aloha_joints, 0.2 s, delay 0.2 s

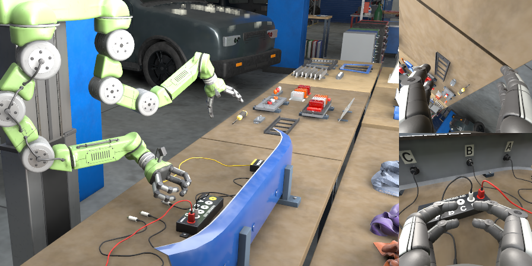R joints -51 -37 50 80 91 86 -36, 476 -51 75, 87 -28 -40, -31 -95 -1, 24, tips 19 -19 131, 18 20 130, -18 19 131, -18 -20 131. L joints 60 -14 68 69 146 106 115, 351 664 177, 28 50 -82, -80 -35 -49, 126, tips 18 74 147, 18 -74 147, -18 -74 147, -18 74 147. Torso joints 747. Base. Camera 1043 -1250 705, -37 88 -31, 92 40 2
[1.043, -0.238, 1.179, 1.199, 2.549, 1.854, 2.016, 1.00, 0.018, 0.074, 0.147, 0.018, -0.074, 0.147, -0.018, -0.074, 0.147, -0.018, 0.074, 0.147, -0.888, -0.642, 0.870, 1.402, 1.590, 1.493, -0.630, 0.19, 0.019, -0.019, 0.131, 0.018, 0.020, 0.130, -0.018, 0.019, 0.131, -0.018, -0.020, 0.131, 0.747, 0.000, 0.000, 0.000]

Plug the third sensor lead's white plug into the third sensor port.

[1.043, -0.237, 1.179, 1.199, 2.550, 1.853, 2.016, 1.00, 0.018, 0.074, 0.147, 0.018, -0.074, 0.147, -0.018, -0.074, 0.147, -0.018, 0.074, 0.147, -0.774, -0.808, 1.066, 1.563, 2.119, 1.546, -1.097, 0.19, 0.019, -0.020, 0.131, 0.018, 0.020, 0.130, -0.018, 0.019, 0.131, -0.018, -0.020, 0.131, 0.747, 0.000, 0.000, 0.000]
